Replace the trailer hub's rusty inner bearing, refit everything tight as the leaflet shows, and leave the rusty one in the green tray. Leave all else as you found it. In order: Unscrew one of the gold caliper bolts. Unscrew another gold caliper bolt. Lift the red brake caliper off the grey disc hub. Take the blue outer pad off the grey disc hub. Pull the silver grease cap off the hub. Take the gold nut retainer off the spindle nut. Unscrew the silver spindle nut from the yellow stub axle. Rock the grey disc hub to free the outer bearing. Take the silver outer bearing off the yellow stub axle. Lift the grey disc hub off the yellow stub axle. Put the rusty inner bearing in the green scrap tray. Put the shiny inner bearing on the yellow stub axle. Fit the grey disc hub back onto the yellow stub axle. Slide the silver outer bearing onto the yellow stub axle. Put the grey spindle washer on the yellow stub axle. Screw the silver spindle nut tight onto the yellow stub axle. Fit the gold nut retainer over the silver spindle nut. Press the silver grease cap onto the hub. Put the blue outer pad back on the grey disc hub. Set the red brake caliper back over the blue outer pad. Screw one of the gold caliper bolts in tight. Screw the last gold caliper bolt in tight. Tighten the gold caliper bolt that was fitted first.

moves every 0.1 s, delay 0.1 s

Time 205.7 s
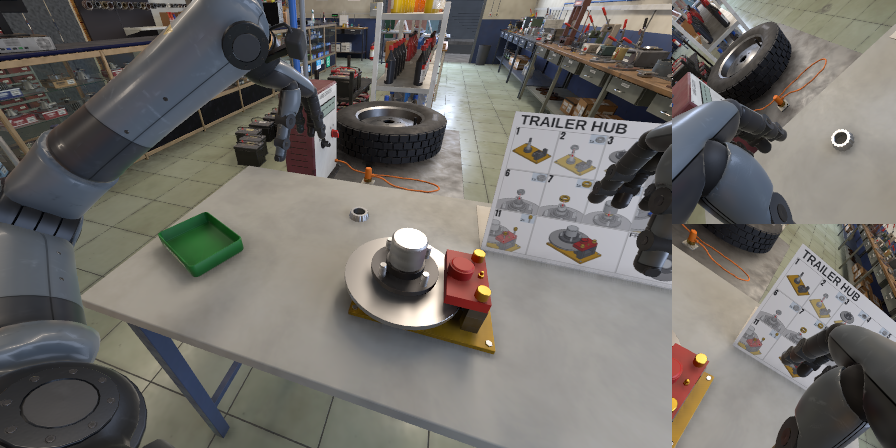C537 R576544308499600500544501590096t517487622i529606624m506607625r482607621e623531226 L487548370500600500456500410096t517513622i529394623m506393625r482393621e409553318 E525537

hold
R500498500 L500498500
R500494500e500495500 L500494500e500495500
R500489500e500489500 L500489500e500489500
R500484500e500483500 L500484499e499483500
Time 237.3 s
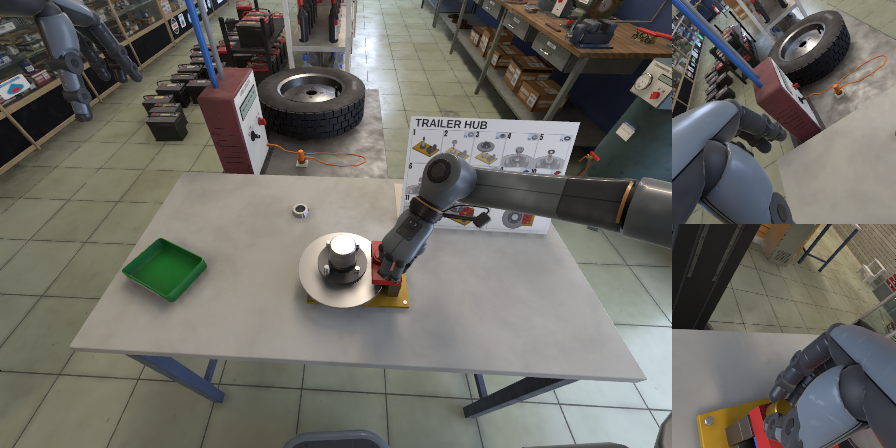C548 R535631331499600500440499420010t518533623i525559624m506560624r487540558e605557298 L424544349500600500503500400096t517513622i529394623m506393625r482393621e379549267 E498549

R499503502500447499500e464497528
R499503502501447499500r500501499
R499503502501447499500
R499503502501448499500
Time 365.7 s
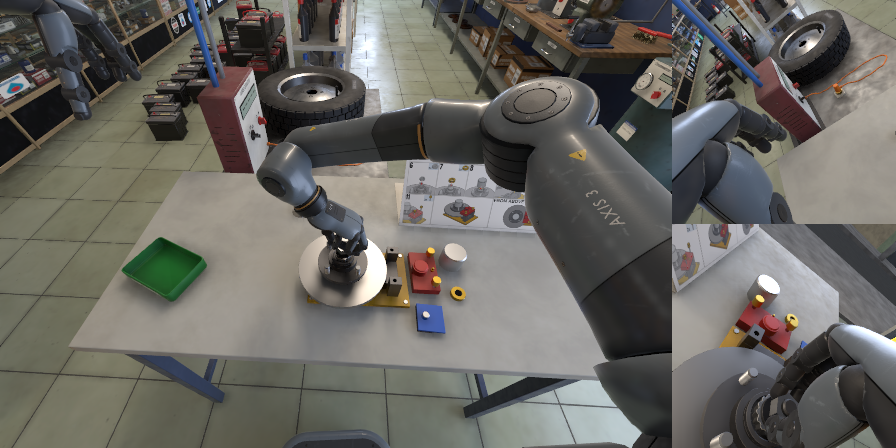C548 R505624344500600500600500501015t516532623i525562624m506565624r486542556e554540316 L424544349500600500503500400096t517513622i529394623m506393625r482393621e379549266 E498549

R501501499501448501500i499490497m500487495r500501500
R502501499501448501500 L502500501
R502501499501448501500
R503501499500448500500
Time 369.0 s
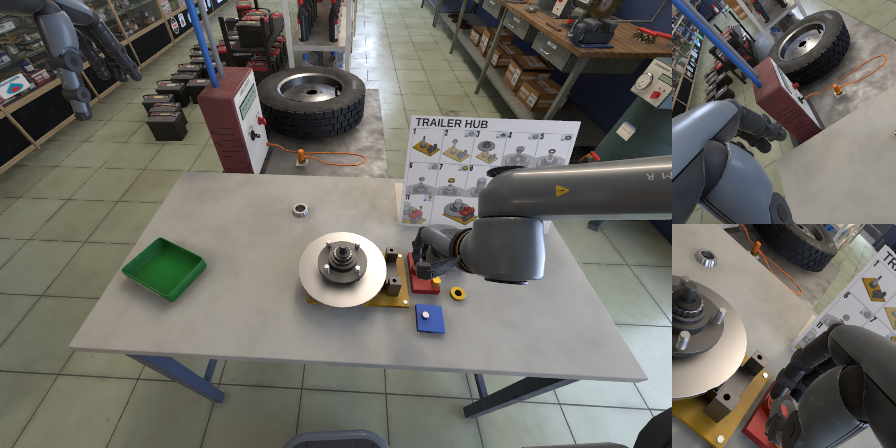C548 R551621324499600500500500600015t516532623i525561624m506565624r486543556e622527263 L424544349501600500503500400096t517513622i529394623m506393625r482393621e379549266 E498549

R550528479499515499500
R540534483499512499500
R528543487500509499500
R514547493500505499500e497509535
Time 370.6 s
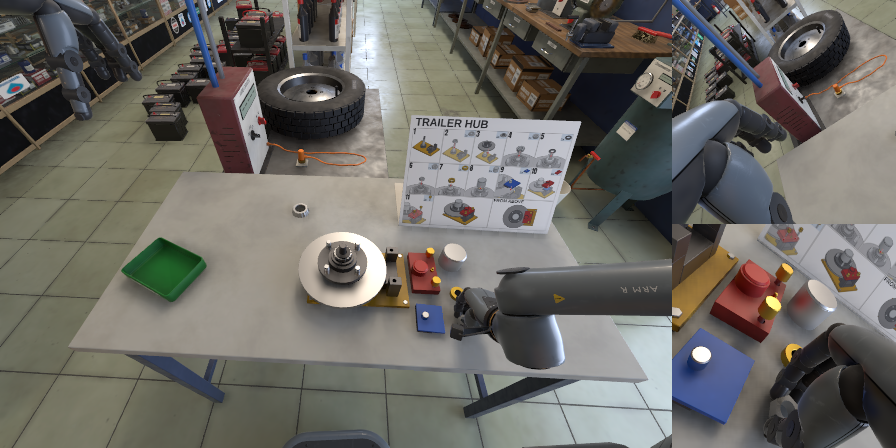C548 R573653314499600500522500598018t516530623i525563624m506567625r486543556e623538268 L424544349500600500503500400096t517513622i529394623m506393625r482393621e379549266 E498549

R500497500t500498500i500503500m500502500
R500496500t500493500i501506500m500505500r500499502
R500495500t500491501i501508501m500507501r500499505
R500495500i501507501m500504500r500499505
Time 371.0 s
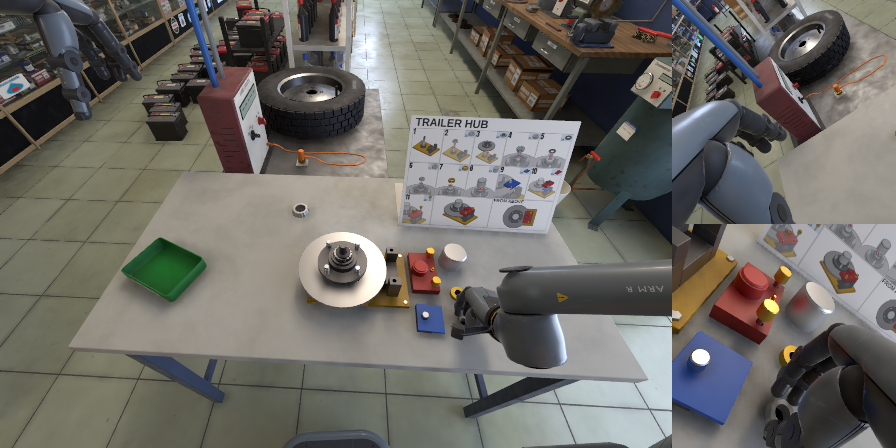C548 R573652314499600500522500598027t516526623i525567624m506571624r486543558e624537266 L425544349500600500503500400096t517513622i529394623m506393625r482393621e379549266 E498549

R500495500r500499505
Rt501498500i500502500r500499505
Rr500499504
Rr500499503
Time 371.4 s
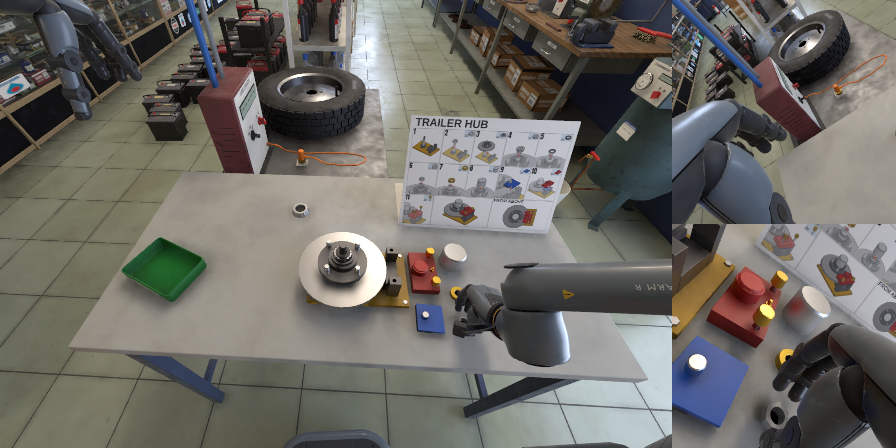C548 R573650314499600500522500598036t517520624i526573625m506573624r487541565e624536265 L425544349500600500503500400096t517513622i529394623m506393625r482393621e379549266 E498549

hold
hold
L500501500
L500503502500502502500
L501507505501503504500
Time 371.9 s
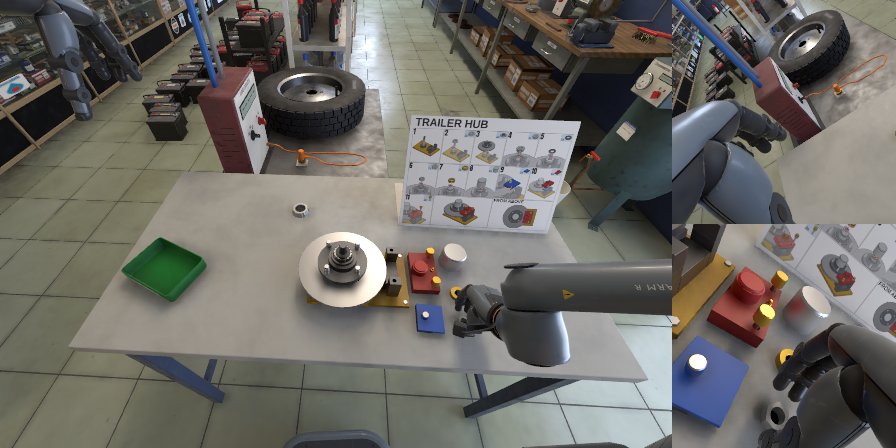C548 R573650314499600500522500598037t517520623i526573625m506573624r487540567e624536265 L424545349499600500502500400096t517513622i529394623m506393625r482393621e379549267 E498549

L502510508501505506500
L502515510501507508500
L502518513502509510500e500503501
L503523514502511512500e500500500
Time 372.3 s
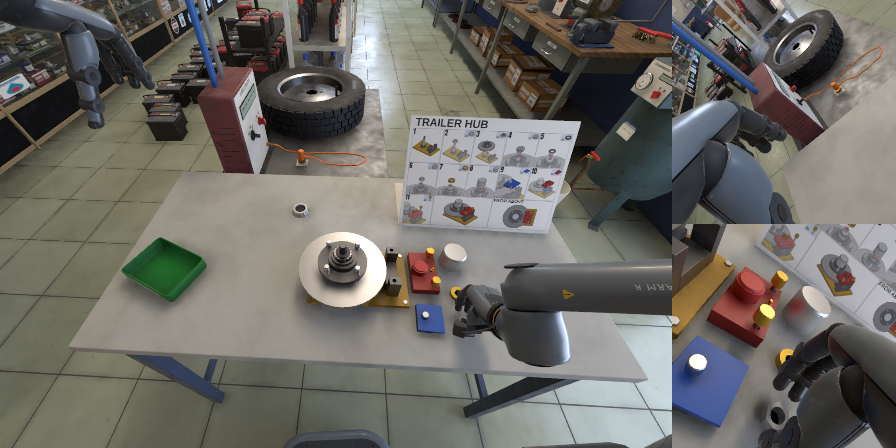C548 R573650314499600500522501598037t517520623i526573625m506573624r487540567e624536265 L425551354488599502491501400096t517513622i529394623m506393625r482393621e380550268 E498549

R500499500 L504526515502513514500e501501502
L505529516503515516500e501505503
L507533516503518518500e502506503
L509537515502520520500e500505503
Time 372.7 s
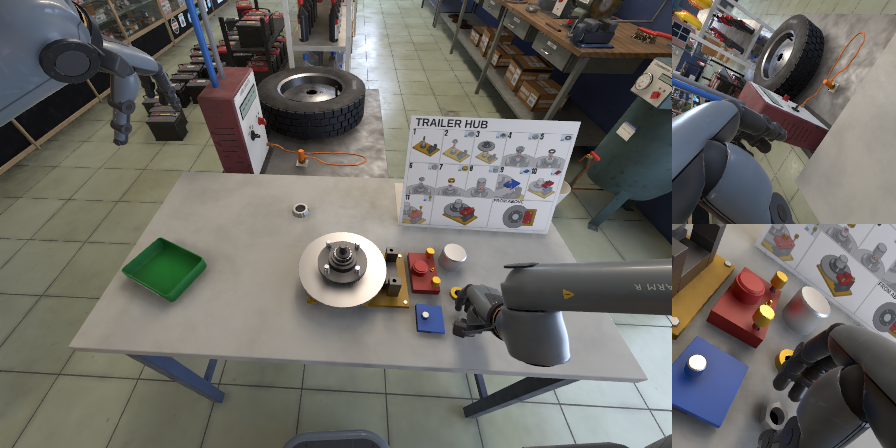C548 R573650314499600500522500598037t517520623i526573625m506573624r487540567e624536265 L427564361466593511468500405096t517513622i529394623m506393625r482393621e380552269 E498549

L511539515503523522500e501505503
L514540514504526523500e501505503
L518543513504529523500e501505502
L524543513506532523500e501505501
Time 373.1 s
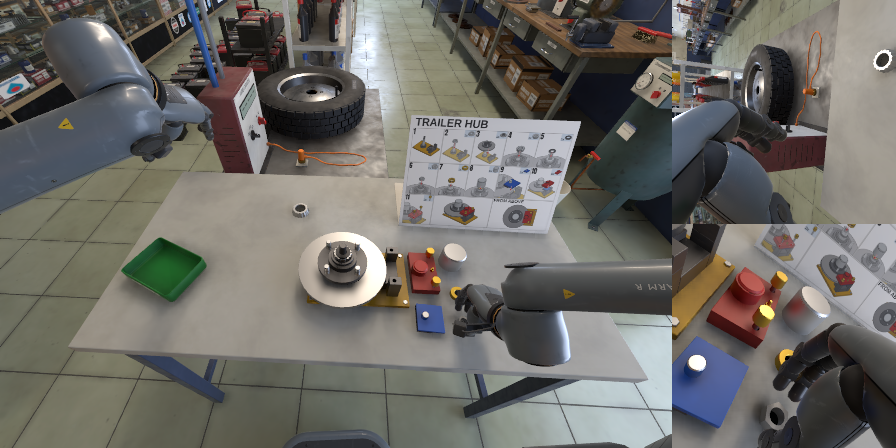C548 R573650314499600500522500598037t517520623i526573625m506573624r487540567e624536265 L432581368445576534436488424096t517513622i529394623m506393625r482393621e381554271 E498549

L530539513510534520500e501505502
L535527514513532512500e500503500
L537509515515527501500e500500500
L536491516515523492500e500499500
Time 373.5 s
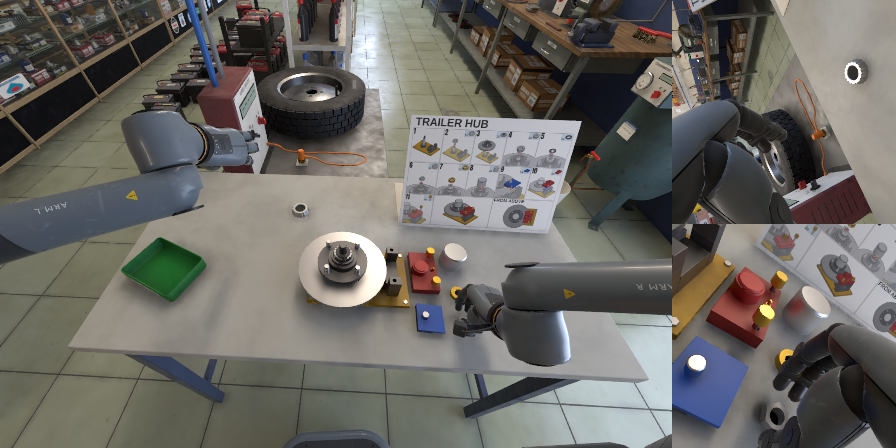C548 R573649314499600500522501598037t517520623i526573625m506573624r487540567e624536264 L447591375456556570411485457096t517513622i529394623m506393625r482393621e381555272 E498549

L534481514514521486500e500498500
L533477509512521484500e499497498
L532477503510522485500e499496498
L531479496507523486500e500496501
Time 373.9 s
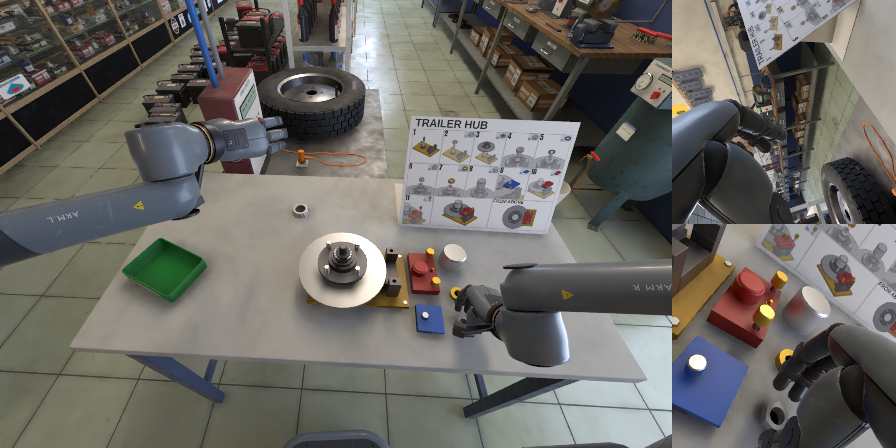C548 R573650314499600500522501598037t517520623i526573625m506573624r487540567e624536265 L464583380493547588401510487096t517513622i529394623m506393625r482393621e381554272 E498549

L530483488504525489500
Re500499501 L527489481501526492500e500497500
L522495475499527494500e500498501
L517502470495527497500e499497502
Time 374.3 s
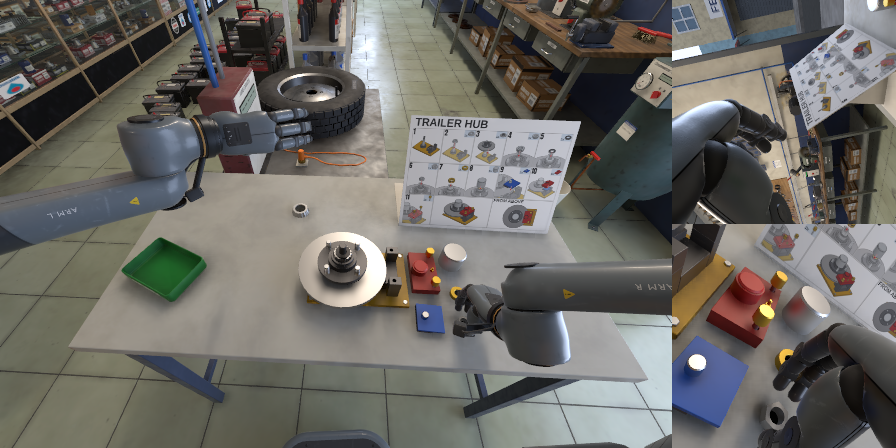C548 R573650314499600500522501598037t517520623i526573625m506573624r487540567e624536265 L477578371533543584406522525096t517513622i529394623m506393625r482393621e381553272 E498549

L511506466493526499500e499497501
L504511463491526502500e499496500
L498514461489525505500e500496501
L493516461487523508500e501495502
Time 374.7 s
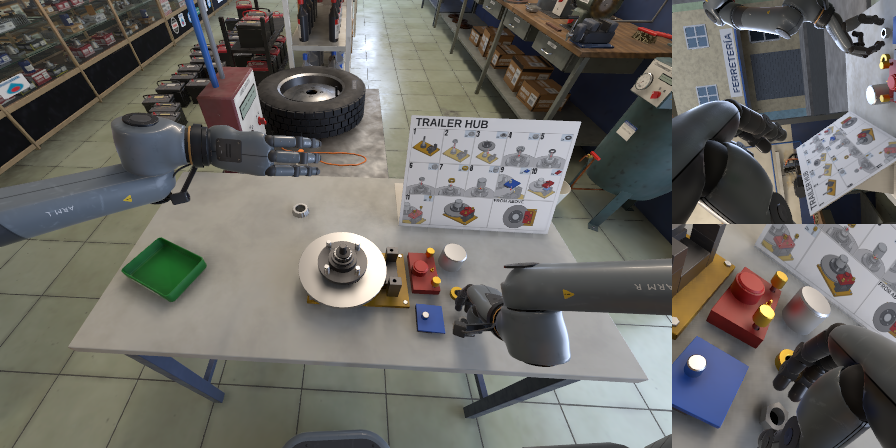C548 R573650314499600500522501597037t517520623i526573625m506573624r487540567e624536265 L480583354560553560421524557096t517513622i529394623m506393625r482393621e381551272 E498549

L489519462486523511500e503496506
L488522465487523514500
L488525468488523518500
L488525474490522522500
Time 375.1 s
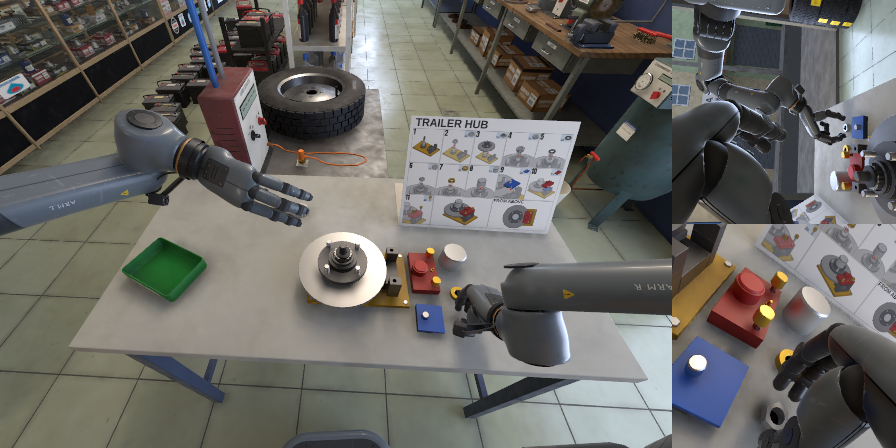C548 R573650314500600500522500598037t517520623i526573625m506573624r487540567e624536265 L475594337562574527440522577096t517513622i529394623m506393625r482393621e384549276 E498549

R500500500 L487523481492520524500e516487524
L486519487494517524500e517484523
L484514492496514523500e517486521
L482510496497512522500e516486518
